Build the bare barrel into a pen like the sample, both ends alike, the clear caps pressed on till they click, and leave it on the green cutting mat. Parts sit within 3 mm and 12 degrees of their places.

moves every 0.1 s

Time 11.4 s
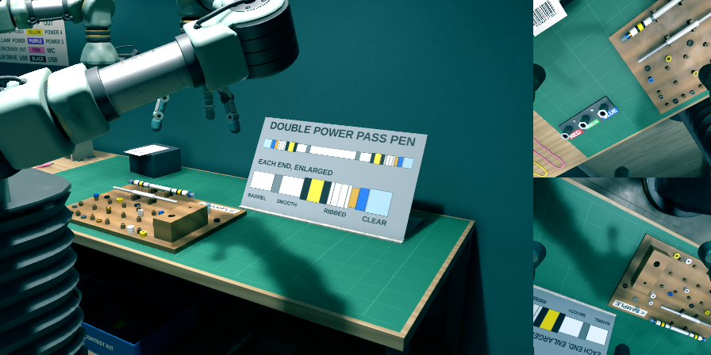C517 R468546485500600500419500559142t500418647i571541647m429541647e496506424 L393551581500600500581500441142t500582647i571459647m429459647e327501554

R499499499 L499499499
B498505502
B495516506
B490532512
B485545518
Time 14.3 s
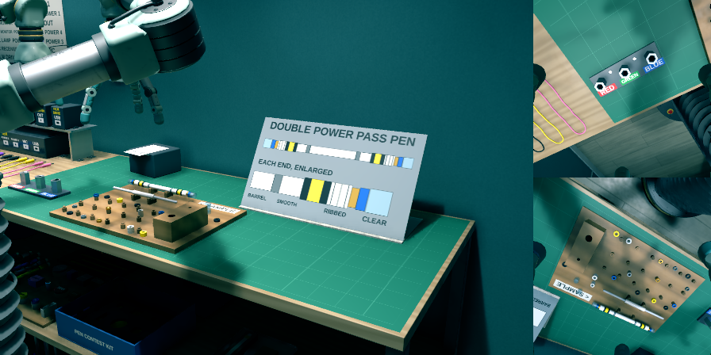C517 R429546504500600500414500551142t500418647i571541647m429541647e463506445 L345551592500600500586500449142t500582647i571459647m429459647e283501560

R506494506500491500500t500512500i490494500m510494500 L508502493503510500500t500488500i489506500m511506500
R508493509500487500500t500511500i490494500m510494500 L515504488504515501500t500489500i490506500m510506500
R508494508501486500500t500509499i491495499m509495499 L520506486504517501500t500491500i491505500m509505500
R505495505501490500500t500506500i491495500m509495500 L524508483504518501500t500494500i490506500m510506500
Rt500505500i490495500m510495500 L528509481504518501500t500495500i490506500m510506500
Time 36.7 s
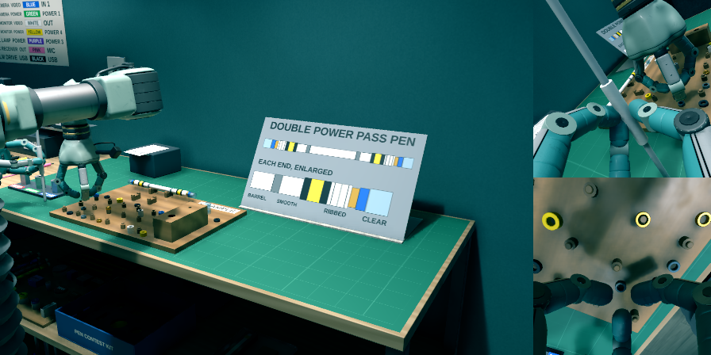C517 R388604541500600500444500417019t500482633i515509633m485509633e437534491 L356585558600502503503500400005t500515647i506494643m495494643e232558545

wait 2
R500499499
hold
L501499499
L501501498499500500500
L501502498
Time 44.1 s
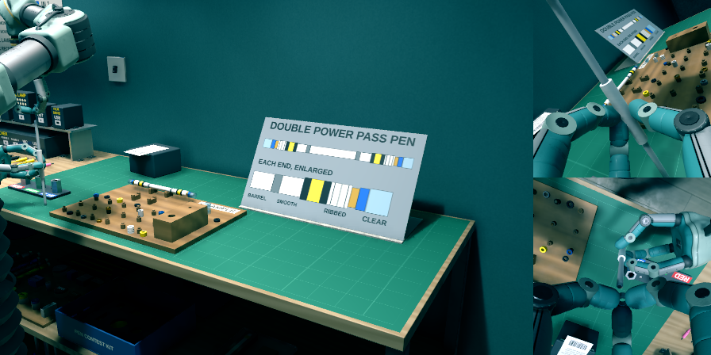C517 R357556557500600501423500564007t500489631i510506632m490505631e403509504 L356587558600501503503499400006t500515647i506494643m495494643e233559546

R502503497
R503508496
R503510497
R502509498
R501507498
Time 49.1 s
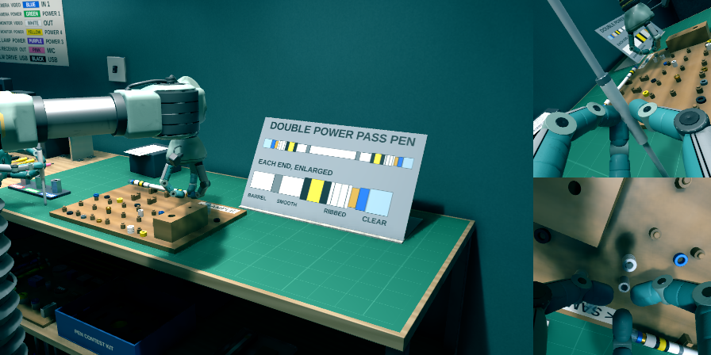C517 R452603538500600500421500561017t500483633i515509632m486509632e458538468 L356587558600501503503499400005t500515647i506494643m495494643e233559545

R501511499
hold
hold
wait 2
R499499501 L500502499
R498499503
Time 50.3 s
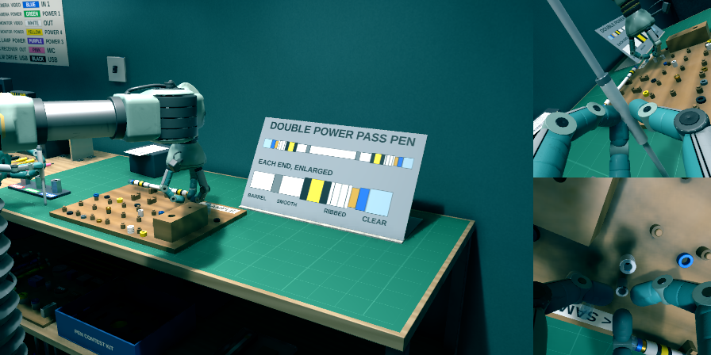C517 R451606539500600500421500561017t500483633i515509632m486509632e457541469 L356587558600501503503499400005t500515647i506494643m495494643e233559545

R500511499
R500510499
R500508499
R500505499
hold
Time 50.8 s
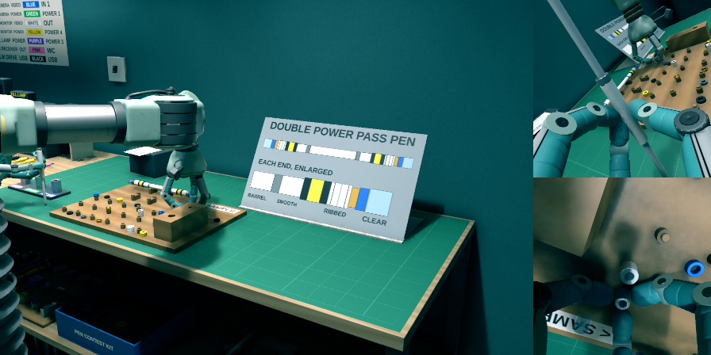C517 R451610539500600500421500561017t500483633i515509632m486509632e457543469 L356587558600501503503499400005t500515647i506494643m495494643e233559545

hold
hold
Rt500505500i497498500m503498500
Ri496498500m504498500
Rt500505500i496498500m504498500
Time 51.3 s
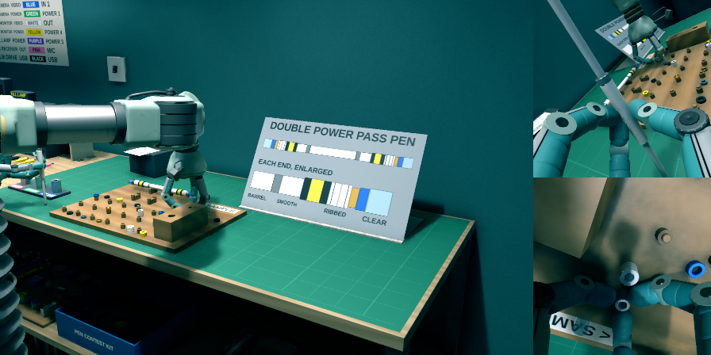C517 R451611539500600500421500561012t500486633i513507633m487508632e457544469 L356587558600501503503499400005t500515647i506494643m495494643e233559545

Rt500501499i498499499m502499499
Rt500504496i493496495m506496495
Rt500508494i489494491m510494491
Rt500507495i490494492m509494493
Rt500506497i492495494m508495495
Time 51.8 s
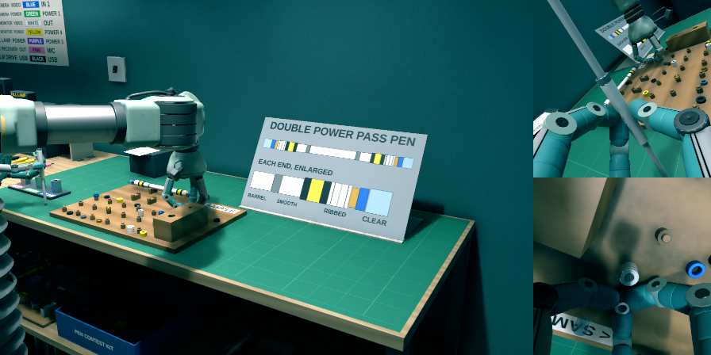C517 R451611539500600500421500561007t500488631i510506631m490506631e457544469 L356587558600501503503499400005t500515647i506494643m495494643e233559545

R500498499
R499493499
R499485499
R497474499i493495495m507496495
R493464500t500505497m507496496
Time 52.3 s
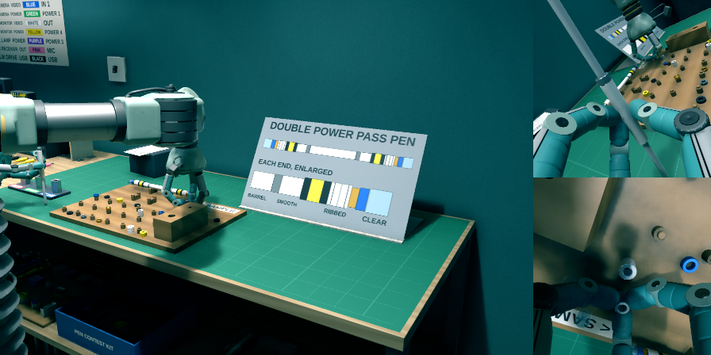C517 R451607539500600500421500561007t500488631i510506631m490506631e457542469 L356587558600501503503499400005t500515647i506494643m495494643e233559545

R479458503500499500500
R463457506500498500500i494496496m506496496
R450459508500496500500
R444461510500495500500
R442462510500495500500
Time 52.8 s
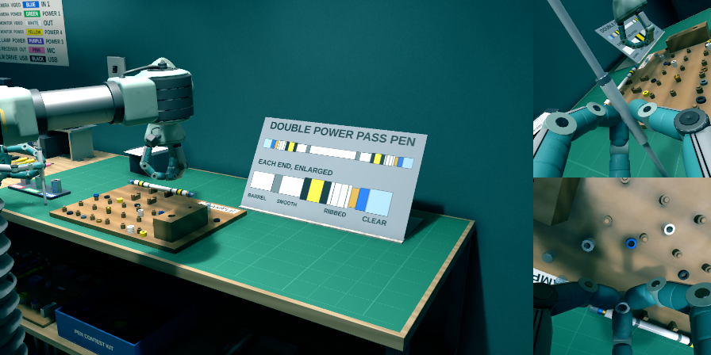C517 R437591542500600500419500558007t500488631i510506631m490506631e454532473 L356587558600501503503499400005t500515647i506494643m495494643e233559545

R441462510500495500500
R442462510500495501500t500504497m505497496
R442462510500495501500
R442463509500495501500
R442463509500495500500
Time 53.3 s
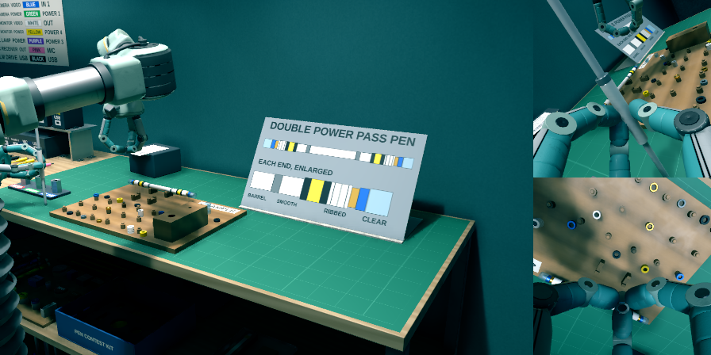C517 R413575546500600500415500552007t500488631i510506631m490506631e444522483 L356587558600501503503499400005t500515647i506494643m495494643e233559545

R442463509500495500500 Lt501481490i485511489m513515488
R442463510500495500500t500505497m506496496
R442464510500495500500i493496495
R441464510500495501500
R440468510500495501500
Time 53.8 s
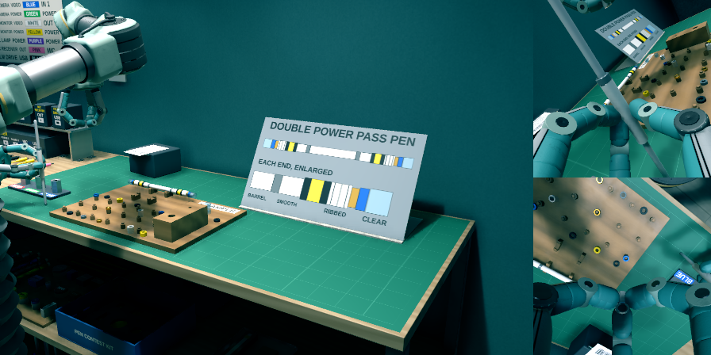C517 R388561551500600500411500546007t500488631i510506631m490506631e428512494 L356587558600501503503499400005t500516647i506494643m495494643e233559545

R439474510500495501500
R439483510501495500500
R442490509501495500500
R450496508501495500500
R460499506500496500500
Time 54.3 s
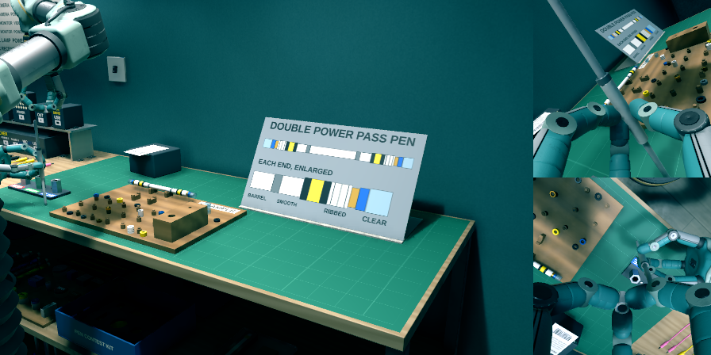C517 R364554555500600500408500540007t500488631i510506631m490506631e408506501 L356587558600501503503499400005t500516647i506494643m495494643e233559545

R475500503500497500500
R488500501
hold
hold
hold
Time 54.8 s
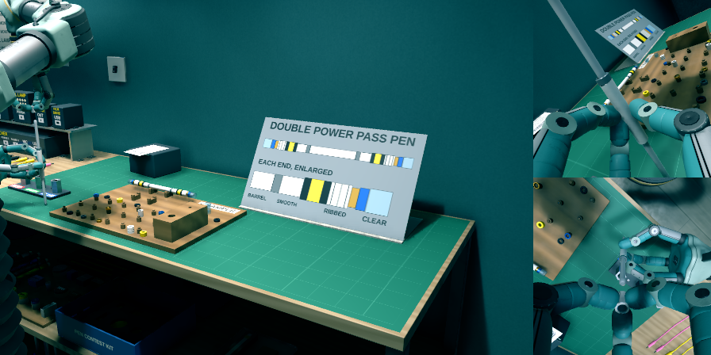C517 R357554557500600500407500537007t500488631i510506631m490506631e402506503 L356587558600501503503499400005t500516647i506494643m495494643e233559546

hold
R501506498
R501511497
R501513497
R501510497
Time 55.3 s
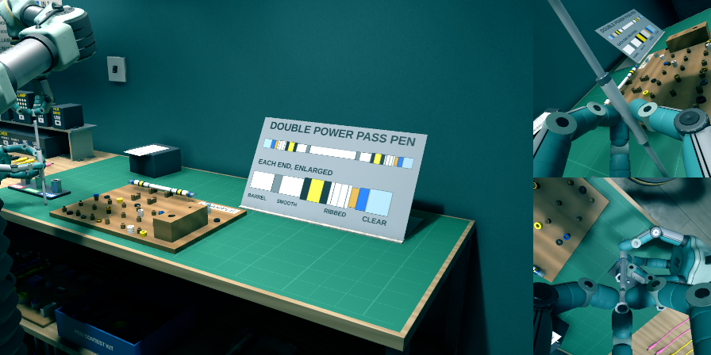C517 R357557556500600500407500537007t500488631i510506631m490506631e404508504 L356587558600501503503499400005t500516647i506494643m495494643e233559546

R500508498
R500507499
R500510499
R500514499 Lt501480489i486511489
R500520499
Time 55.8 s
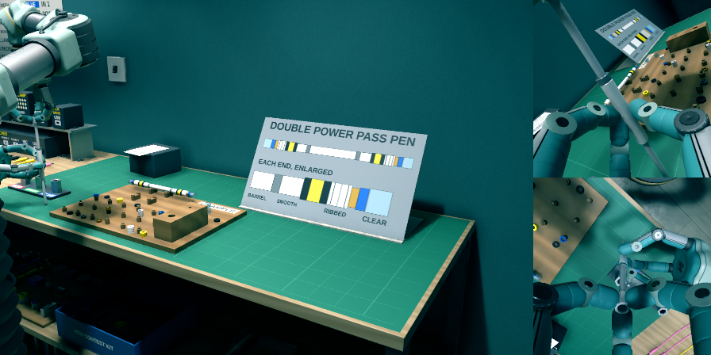C517 R357561556500600500407500537007t500488631i510506631m490506631e404511504 L356587558600501503503499400005t500516647i506494643m495494643e233559546

R500525499
R500528499e503525505
R500528499
R500524499i494495495
R500519499
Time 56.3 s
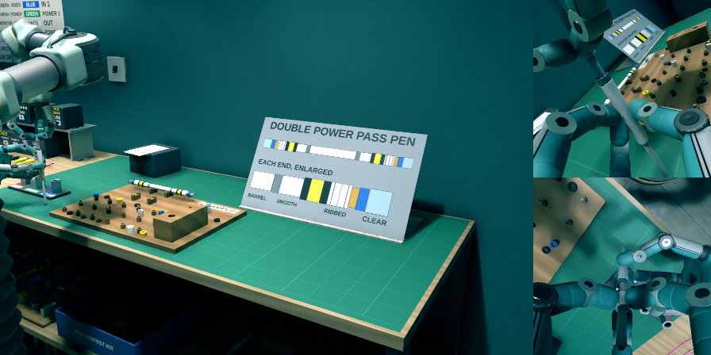C517 R357572556500600500407500537007t500488631i510506631m490506631e406520506 L356587558600501503503499400005t500516647i506494643m495494643e233559546

R500512499
hold
hold
hold
hold
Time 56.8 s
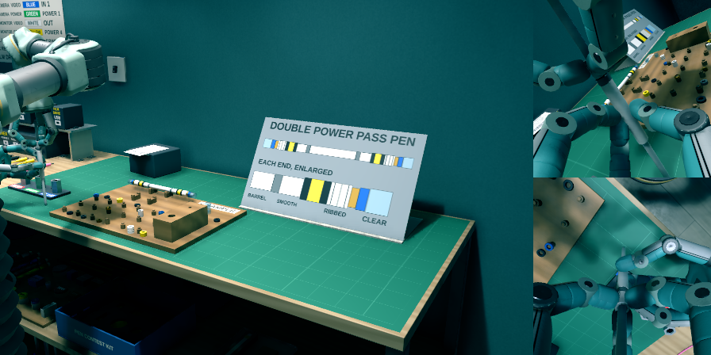C517 R357576557500600500407500537007t500488631i510505631m490506631e406522506 L356587558600501503503499400005t500516647i506494643m495494643e233559546

Rt500503499i497498498m503498499
R501498498t500499500i499500500m501500500
R501496498t500498500i501501500m499501500
R501494498t500497500i502501500m498501500
R500485498t500497499i503502499m496502499
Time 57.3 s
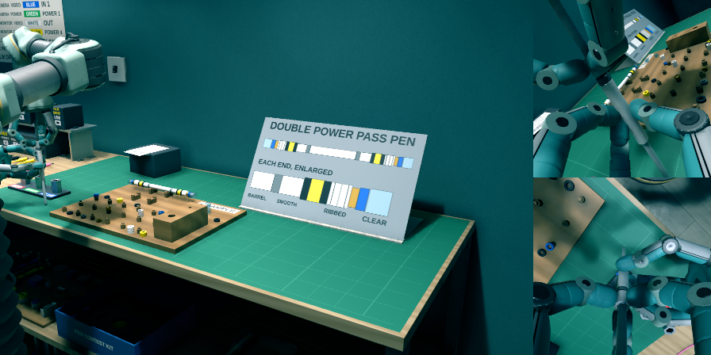C517 R357575556500600500407500537011t500486632i512506632m489507631e407522506 L356587558600501503503499400005t500516647i506494643m495494643e233559546

R501474498t500497500i503502500
R501456498t500497500i503502500m497502500
R504444496m498501501
R520447494t500498501i502501501
R539462491m498501501
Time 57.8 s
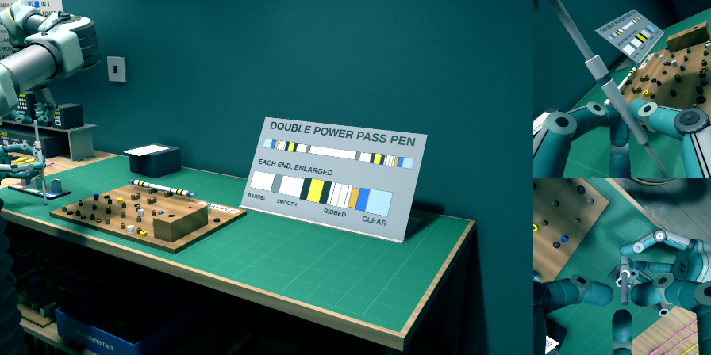C517 R359559556500600500407500537019t500482632i515509632m485509631e405510504 L356587558600501503503499400005t500516647i506494643m495494643e233559546

R557486490i501501501
R565505489
R563524489500501500500
R559536490m500500501
R554544490
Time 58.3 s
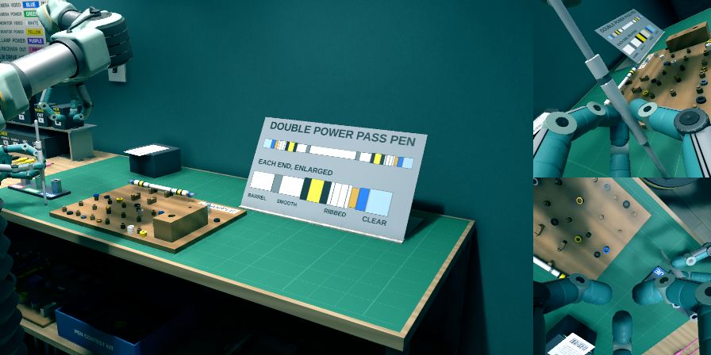C517 R383561552500600501407500538021t500481633i516509632m484510632e424511496 L356587558600501503503499400005t500516647i506494643m495494643e233559546

R552547491
R552548491
R552548491
R551549491
R549550492500501500500
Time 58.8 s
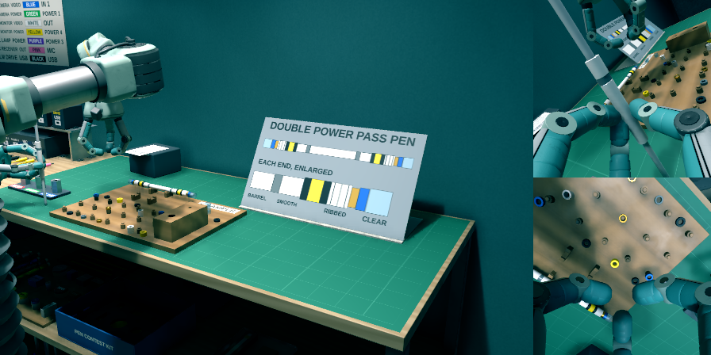C517 R404581549500600500407500538021t500481633i516509632m484510633e440525488 L356587558600501503503499400005t500516647i506494643m495494643e233559545

R543553492 Lt501479489i486512490m512514489
R536554493
R525549495
R515539497e504531495
R507523498e501520498
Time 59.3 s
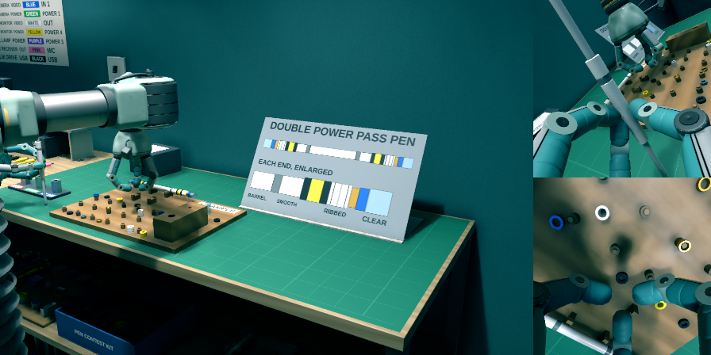C517 R418602547500600500408500539021t500481633i516509632m484510633e446538483 L356587558600501503503499400005t500516647i506495644m495494643e233559545

hold
R501502499
hold
hold
R499504500500498500500
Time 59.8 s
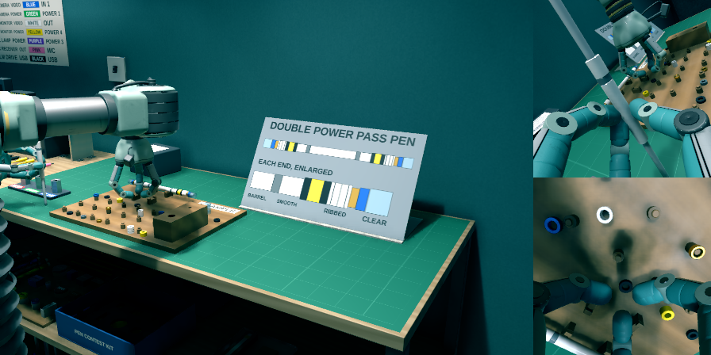C517 R419605547500600500408500539021t500481633i516509632m484510633e446541482 L356587558600501503503499400005t500516647i506495644m495494643e233559545

R498509500500496500500
R498513500
R499514500
R500512500
R500510499
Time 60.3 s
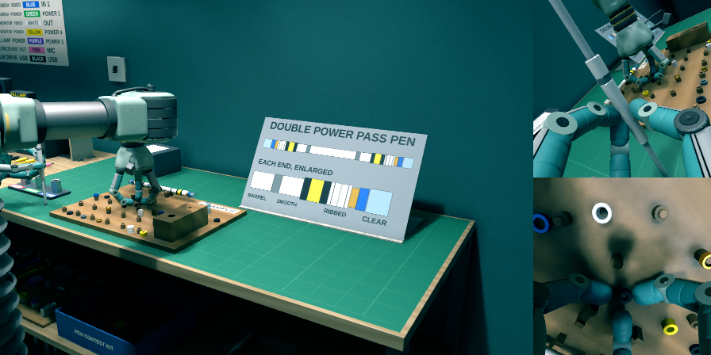C517 R418610548500600500407500536021t500481633i516509632m484510633e446544483 L356587558600501503503499400005t500516647i506495644m495494643e233559545

R500506499 Lt501479489
Lt501479489
Lt501479488
Lt501479488
Lt501479488
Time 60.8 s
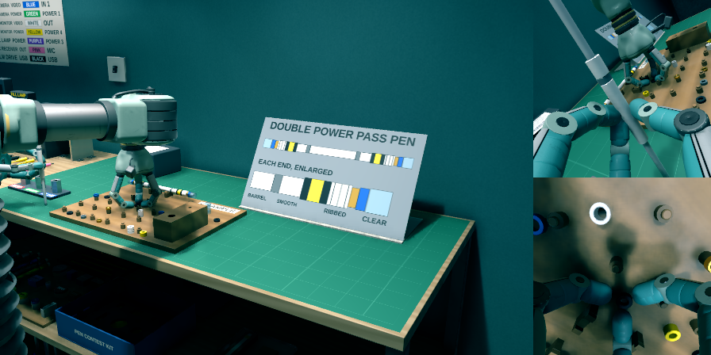C517 R418612548500600500407500536021t500481633i516509632m484510633e445545483 L356587558600501503503499400005t500516647i506495644m495495643e233559545

Lt501479488
Rt500505500i496498500m505497500 Lt501479488
Lt501479488
Rt500505500i496497500 Lt501479488
Rt500504500i496497500m504498500 Lt501479488
Rt500500499i498499499m502499498 Lt501479488
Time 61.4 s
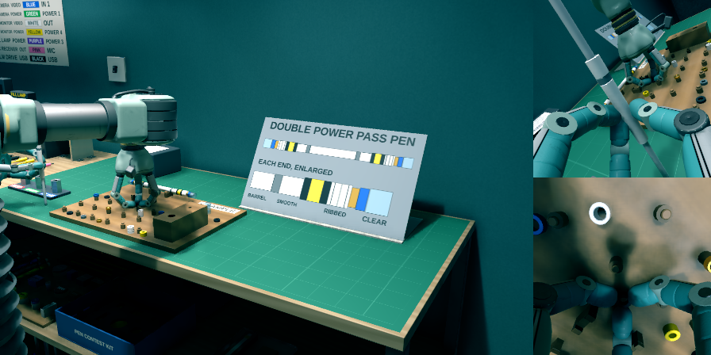C517 R418612548500600500407500536011t500487633i513507633m488507633e445545483 L356587558600501503503499400005t500516647i506495644m495494643e233559545

Rt500501498i496498497m504498496 Lt501479488
Rm504498496 Lt501479488
Rt500503498i495498497m505497497 Lt501479488
Rt500502500i497499499m503498499 Lt501479488
Lt501479489i487512490
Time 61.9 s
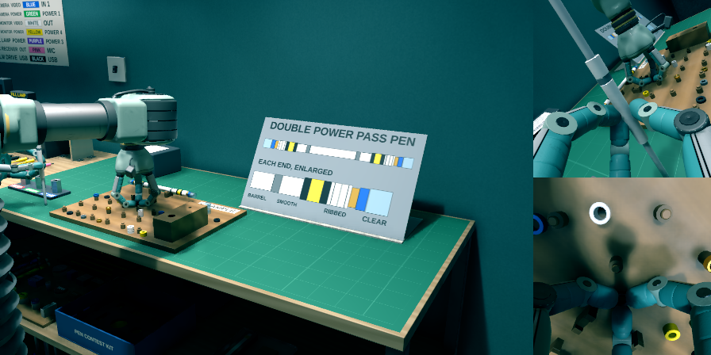C517 R418612548500600500407500536009t500487631i511506632m490506632e445545483 L356587558600501503503499400005t500516647i506495644m495494643e233559545

Lt501479489
Lt501479489
Rm504498498 Lt501479488
Rt500502499i497498498 Lt501479488
R500497499 Lt501479488
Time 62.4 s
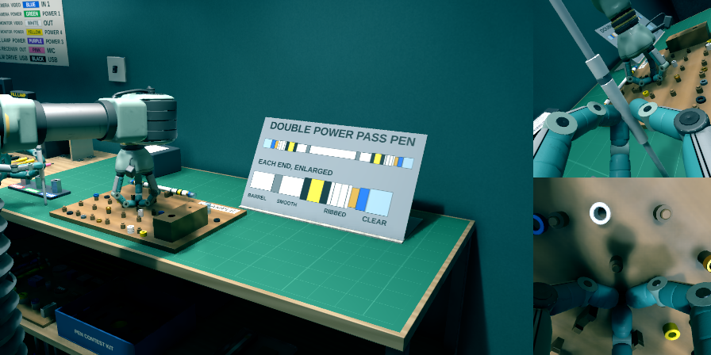C517 R418611548500600500407500536008t500488632i511506632m490506632e445545483 L356587558600501503503499400005t500516647i506495644m495495643e233559545

R500491498i496498498 Lt501479489m511514490
R499481499i497498498 Lt501479489
R498469499i498499499m503499498 Lt501479489
R491459500 Lt501479489
R480451502 Lt501479488
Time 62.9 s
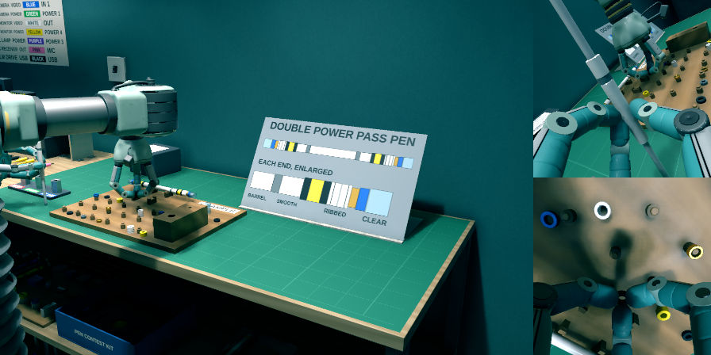C517 R417603548500600500407500536008t500488632i511506632m490506632e446540483 L356587558600501503503499400005t500516647i506495644m495495643e233559545

R468448503 Lt501479488
R460448504 Lt501479488
R457449505 Lt501479488
R456449505 Lt501479488
R456449505500501500500 Lt501479488
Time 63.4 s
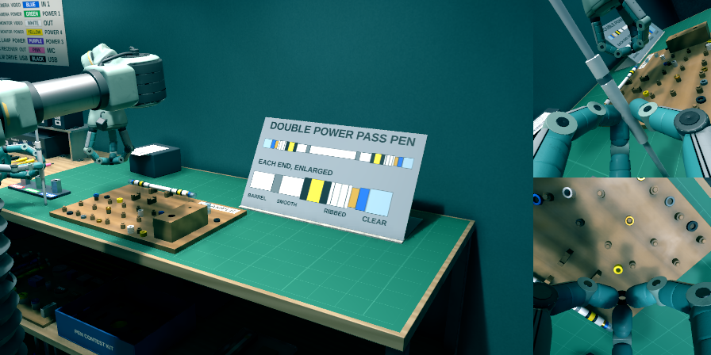C517 R402583550500600500407500536008t500488632i511506632m490506632e438526489 L356587558600501503503499400005t500516647i506495644m495495643e233559545

R456450505 Lt501479488
R456450505 Lt501479488
R455450505 Lt501479488
R453453505 Lt501479488
R449459506 Lt501479488
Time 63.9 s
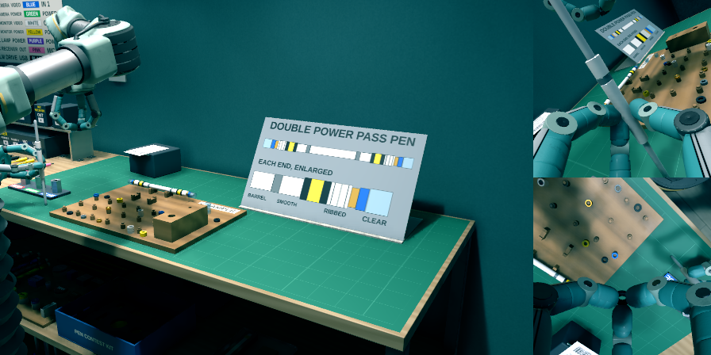C517 R384562553500600500407500536008t500488632i511506632m490506632e425512496 L356587558600501503503499400005t500516647i506495644m495495643e233559545

R446469506 Lt501479488
R444479506 Lt501479488
R448489506 Lt501479488
R456496505500501501500 Lt501479488
R469500503 Lt501479488
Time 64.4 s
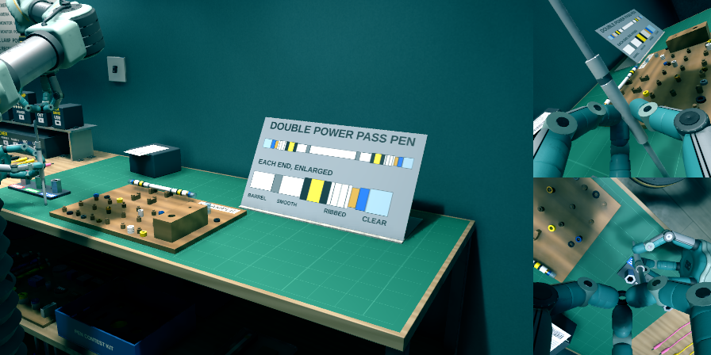C517 R362554556501600500407501537008t500488632i511506632m490506632e406507502 L356587558600501503503499400005t500516647i506495644m495495643e233559546

Lt501479488
R494500499 Lt501479488
R499499499501500500500 Lt501479488
Lt501479488
Lt501479488
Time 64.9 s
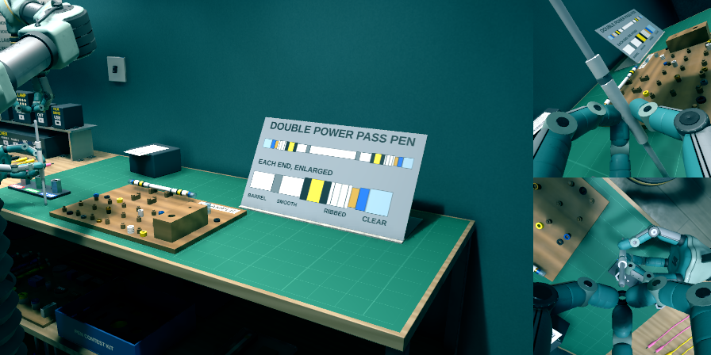C517 R357554556500600500407500537008t500488632i511506632m490506632e403507503 L356587558600501503503499400005t500516647i506495644m495495643e233559546

R501500498 Lt501479488
R501505498 Lt501479488
R502510498 Lt502479488
R501512499 Lt502479488
R501510499 Lt502478488
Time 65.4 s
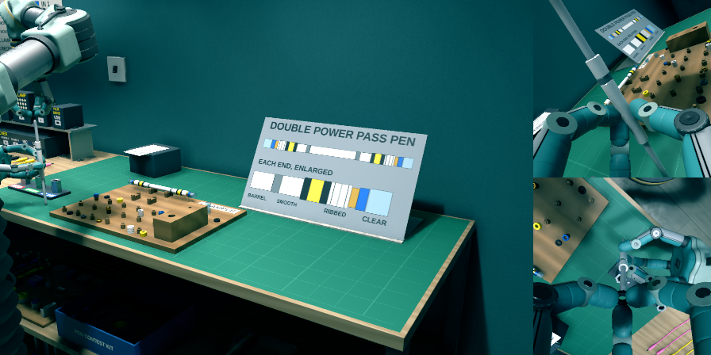C517 R358558556500600501407500537008t500488632i511506632m490506632e404509504 L356587558600501503503499400005t500516647i506495644m495495643e233559546

R500507499 Lt502478488
R500507498 Lt502478488
R500510498 Lt502479488
R500515499 Lt502478488
R500522499 Lt502478488
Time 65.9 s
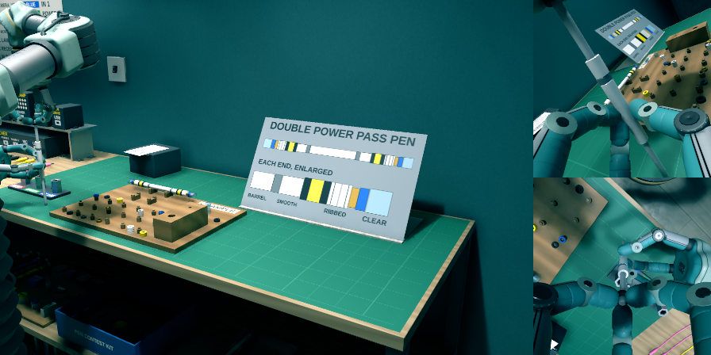C517 R357562556500600501407500537008t500488632i511506632m490506632e405512504 L356587558600501503503499400005t500516647i506495644m495495643e233559546

R500526500 Lt502478488
R500526499 Lt502478488m510513491
R500521499 Lt502478488
R500513499 Lt502478488
Lt502478488
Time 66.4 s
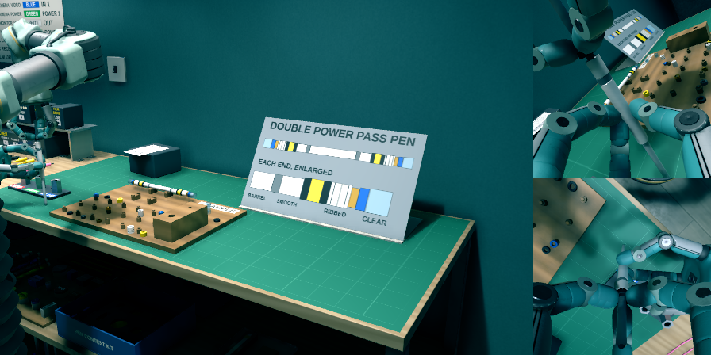C517 R357571556500600501407500537008t500488632i512506632m490506632e406518506 L356587558600501503503499400005t500516647i506495644m495494643e233559546

Lt502478488
Lt502478488
Lt502478488
Lt502478488
R501499498t500501500i499500500m502499499 Lt502478488
Rt500500499i499500500m501500500 Lt502478488
R501498498t500498500i501501500m499501500 Lt502478488
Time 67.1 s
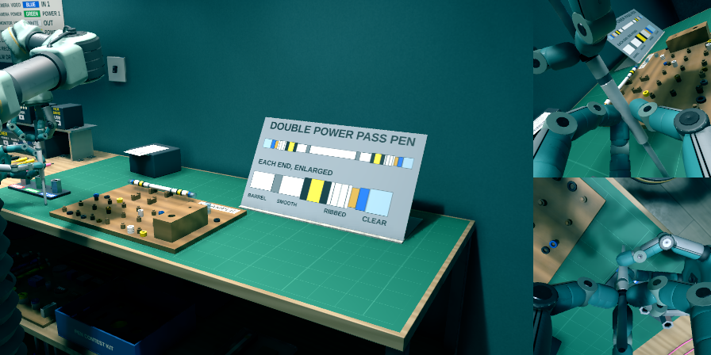C517 R357572556500600501407500537009t500488632i512506633m490506632e406519506 L356587558600501503503499400005t500516647i506495644m495495643e233559546

R501496499t500497500i503502500m497501500 Lt502478488
R501490498t500495501i504502500m496502500 Lt502478488
R500480498t500492500i507504500m492504500e496491499 Lt502478488
R503466497500499500500e495481497 Lt502478488
R507452497500496500500t500496500e495471494 Lt502478488
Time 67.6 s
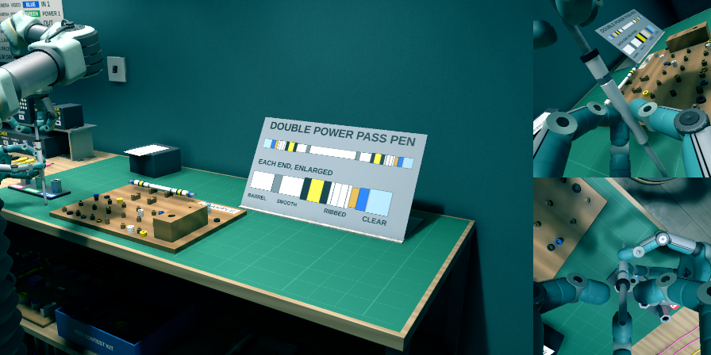C517 R358565556500600501407500537025t500479632i518510633m483510632e406516505 L356587558600501503503499400005t500516647i506495644m495494643e233559546

R521452496500494500500 Lt502478488
R540466495500492500500 Lt502478488
R556491495500492500500 Lt502478488
R562514495500491500500 Lt502478488
R559532496500491500500 Lt502478488
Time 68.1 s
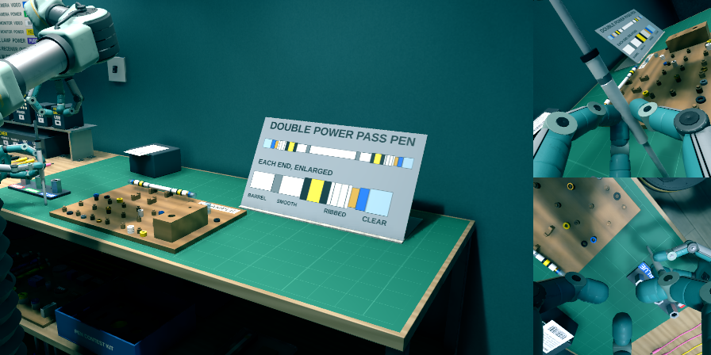C517 R376558555500600501403500526027t500478632i519511633m482511632e416508499 L356587558600501503503499400005t500516647i506495644m495494643e233559546

R551544497500491500500 Lt502478488
R545552497500491500500 Lt502478488
R541555497500491500500 Lt502478488
R541556496500491499500 Lt502478488
R540557497500491499500 Lt502478488
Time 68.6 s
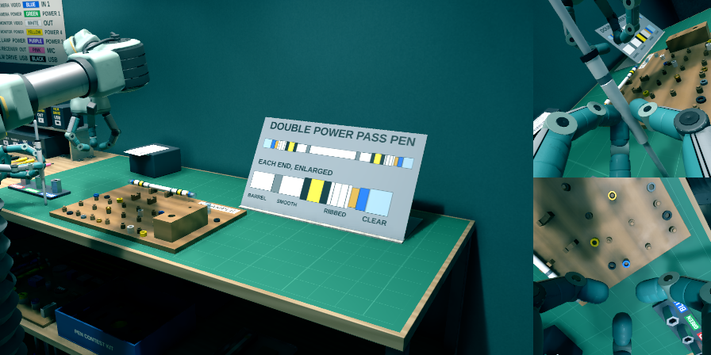C517 R394579554500600501401500513027t500478632i519511633m482511632e430521495 L356587558600501503503499400005t500516647i506495644m495494643e233559545

R537558497500491499500 Lt502478488
R532559497500491500500 Lt502478488
R524555498500493500500 Lt502478488
R515546498 Lt502478488
R508531498 Lt502478488
